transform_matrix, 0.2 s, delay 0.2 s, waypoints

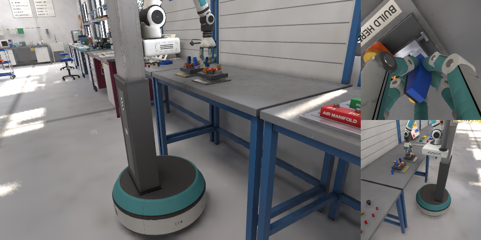R 422 47 935, 0 0 -100, 100 3 0, 16, tips 0 -19 147, 16 -6 147, 8 12 147, -9 12 147, -13 -4 146. Base. Camera -394 -1323 1150, 37 86 -35, 91 -42 -6
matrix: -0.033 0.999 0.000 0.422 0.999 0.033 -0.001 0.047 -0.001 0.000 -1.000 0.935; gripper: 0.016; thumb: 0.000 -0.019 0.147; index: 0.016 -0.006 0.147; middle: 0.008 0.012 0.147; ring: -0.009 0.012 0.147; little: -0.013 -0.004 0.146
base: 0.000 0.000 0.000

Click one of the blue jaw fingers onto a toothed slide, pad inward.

matrix: 0.007 1.000 -0.007 0.426 1.000 -0.007 0.015 0.046 0.015 -0.007 -1.000 0.927; gripper: 0.002; thumb: 0.000 0.005 0.132; index: -0.014 0.004 0.125; middle: -0.004 -0.014 0.127; ring: 0.006 -0.014 0.126; little: 0.013 0.003 0.126
